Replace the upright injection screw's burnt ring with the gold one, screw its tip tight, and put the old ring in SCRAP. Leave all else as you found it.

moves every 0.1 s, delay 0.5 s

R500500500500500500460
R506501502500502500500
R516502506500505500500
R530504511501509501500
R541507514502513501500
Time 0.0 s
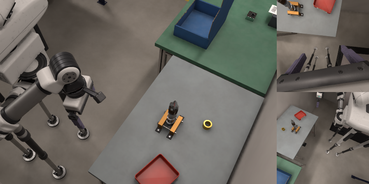C559 R462698350508600498477500403110e386687318

R546508516501517501500
R547508516501518501500e539482510
R546508516501519500500e546494505
R544509515501519500500e551506502
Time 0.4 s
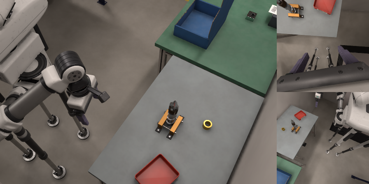C559 R469699352508600498470501405077e391683319

R543509515501519501500e549506505
R542509515501519501500e544503509
R542509515501518500500e544506510
R542510515501518500500e542505513
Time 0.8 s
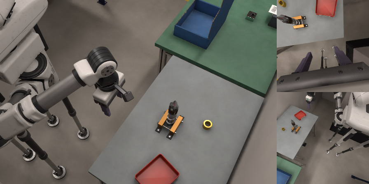C559 R486702358505600499450501414070e403676322

R543511515501519501500e539501517
R543511515501519501500e538499521
R544512516500519501500
R545514516500518501500
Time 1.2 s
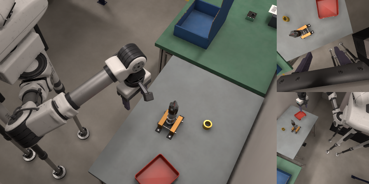C559 R506706365504600499426502433070e428678326

R542516515500516500500
R535517512500513500500
R526515508500510500500
R516514505500507500500
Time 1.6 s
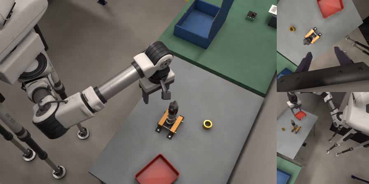C559 R524711372501600500410501456070e445679335

R508510503
hold
hold
R500501500500501500484
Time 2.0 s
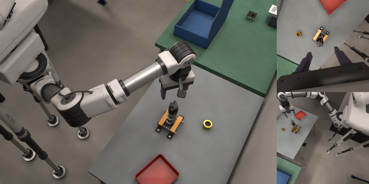C559 R538717377500600499404500474070e456680342

R499510499
R499520498500501500500
R499527497500501500500
R500529498501502500500
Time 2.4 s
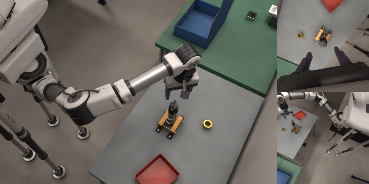C559 R541720378500600500402500478070e460682344

R500528499
R500525500
R500521500
R500516500
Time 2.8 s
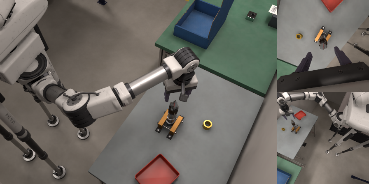C559 R541727377500600499402500480057e459685342

R500509500
hold
hold
hold
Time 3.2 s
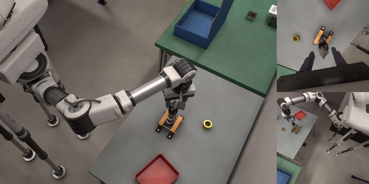C559 R541737377500600500402500481054e459689339

R500500500500500500460
R500500500500500500460
R500500500500500500460
hold
R500500500500500500460
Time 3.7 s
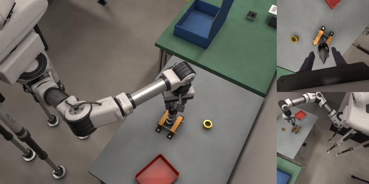C559 R541740377500600500402500481054e459690338

R500500500500500499467
hold
hold
R500499500500498500500
R500499500500494500500
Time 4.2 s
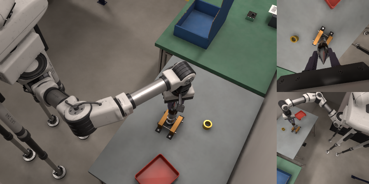C559 R541740377500600500402500481032e459690338

R500499500500488500500
R500499500500483500500
R500499501500477500500
R501500501500469499500
R501500501500459499500
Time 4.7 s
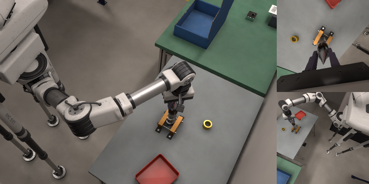C559 R541740377500600500402500480032e459690338

R500500501501452500500
R500499501501448500500
R500499500501446500500
R499499500501446500500
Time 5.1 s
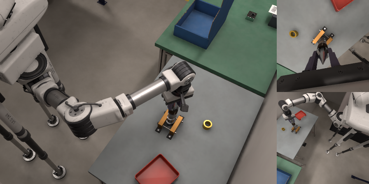C559 R541740377500600500411500454032e460692338

R499499500501447500500
R499499500501447500500
R498499499502447500500
R498499499502447500500
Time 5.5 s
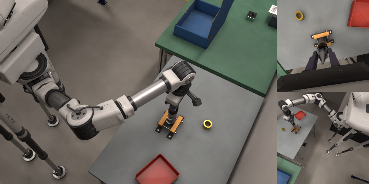C559 R541740377500600499463499407032e461696337

R498499498501447501500
R498499498501447501500
R499499497501447501500e499498500
R499499497500447501500
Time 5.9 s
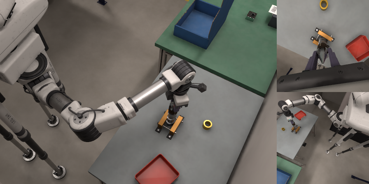C559 R541740377500600499531499405032e462699337

R499499496500447501500
R499499496500447500500
R500499496500447500500e500499500
R500499496500447500500e499492501
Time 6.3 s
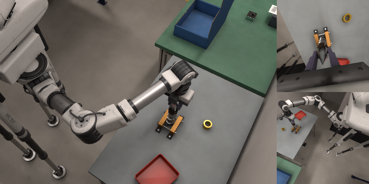C559 R541740378501600500593499463032e462701336

R501499496500447500500e498495500
R501499496500447500500
R502499496500447500500
R502499496501452500500
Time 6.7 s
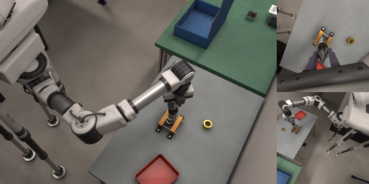C559 R541740378500600500595500531032e462703336

R502499496501460500500
R503499496500473500500
R503500497500488499500
R503500497500497499500
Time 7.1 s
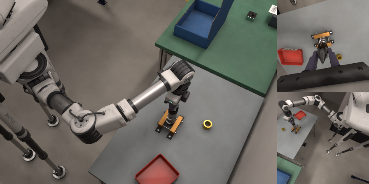C559 R540740378500600500545500589032e462702336

hold
hold
R500501500500500500500
hold
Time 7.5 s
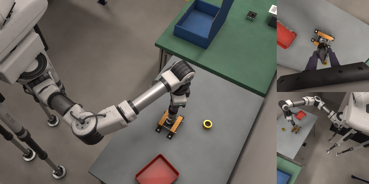C559 R540740378499600500487500599032e463704336

hold
hold
R501501499500501500516
hold
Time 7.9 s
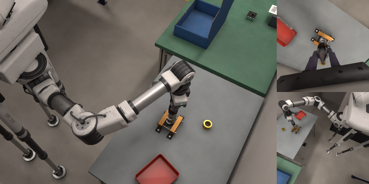C559 R540740378499600500484500599032e463704336

hold
R500500500
hold
hold
R501500500500505500500
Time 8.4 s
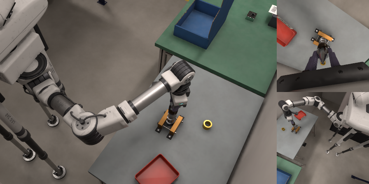C559 R540740378499600500484500599032e463704336

R502500499500518500500
R502499498500532500500
R501499498499545500500
R500500499499553500500
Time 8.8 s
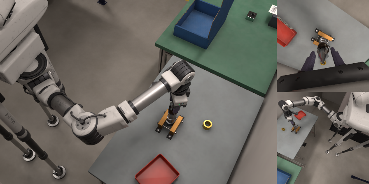C559 R540740378499600500484500599048e463704336

R500500500499556500500
R500500500500557500500
R500500500500557500500
R500500500500557500500
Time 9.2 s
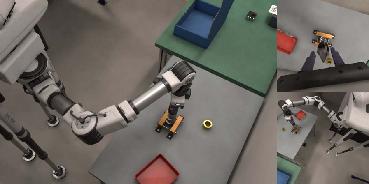C559 R541740377499600500527500596048e463702336

R500500501499556500500
R500500500499556500500
R500499500499557500500
R500500500500557500500
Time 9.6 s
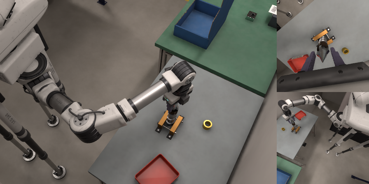C559 R541740377500600500584500554048e462700336

R500500500500556500500
R500500500500556500500
R500500500499557500500
R500500500499557500500e500500500
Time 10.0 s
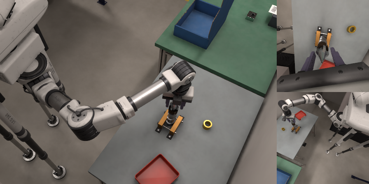C559 R541740377500600500596500474048e461696337

R500500501500556500500
R500500500500556500500e499498500
R500500500499557500500e501501500
R500500500499557500500
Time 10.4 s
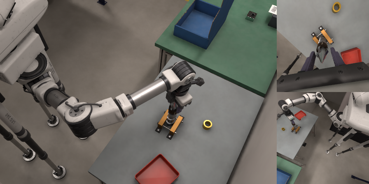C559 R541740377500600500545500411048e459692338

R500500500500557500500e501501500
R500499500500557500500e502503500
R500500500500556501500
R500501500500556501500e500498501
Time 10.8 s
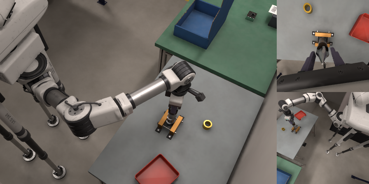C559 R541740377500600500464500407048e459690338

R500500500499557500500e501501500
R500500500499553500500
R500500500500544500500
R500499500500531500500
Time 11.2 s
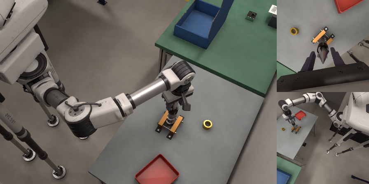C559 R541740377500600500403500474048e459691338

R500500500500516500500
hold
hold
hold
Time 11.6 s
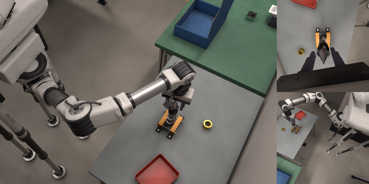C559 R541740377500600500412500548048e459689339

R500500500500499500460
R500500500500500500460
R500500500500500500460
R500500499500500500460
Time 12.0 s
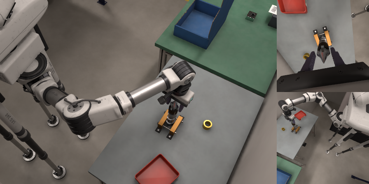C559 R541740377500600500420500560048e459688339

hold
hold
R501500499500495500500
R501500499500483500500
R501500499500469500500
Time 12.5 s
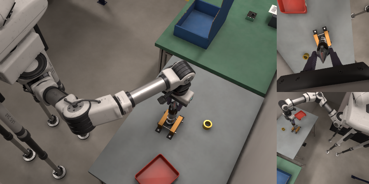C559 R541740377500600500419500559039e459688339

R501500499500457500500
R501500499500450500500
R501500499501448499500
R501499499501447500500
R501499499500447500500
